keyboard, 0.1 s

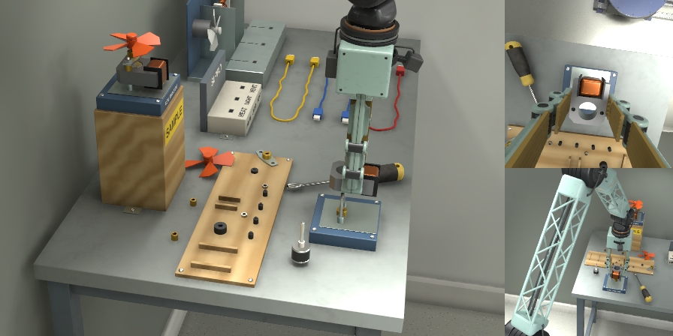R 188 721 1189, 0 100 0, -19 0 -98, 59. Camera 841, 1 52 85, 100 -2 0

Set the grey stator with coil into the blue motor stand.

> f2 x9
